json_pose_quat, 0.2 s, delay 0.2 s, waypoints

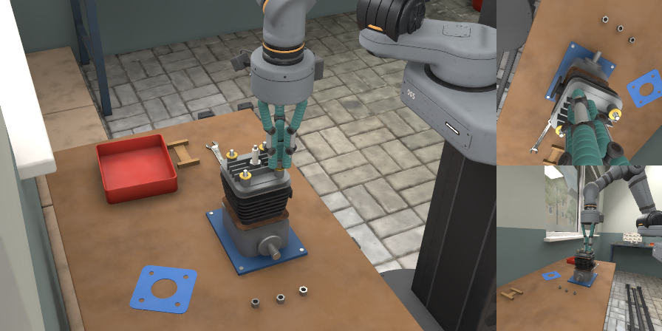R 478 52 197, 0 0 -100, 34 94 0, 12. Base. Camera 863 844 852, -30 -74 -61, -92 38 0
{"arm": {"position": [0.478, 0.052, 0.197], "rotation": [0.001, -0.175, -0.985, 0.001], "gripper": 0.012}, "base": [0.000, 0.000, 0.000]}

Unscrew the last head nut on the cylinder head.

{"arm": {"position": [0.478, 0.051, 0.196], "rotation": [0.000, -0.178, -0.984, 0.001], "gripper": 0.022}}
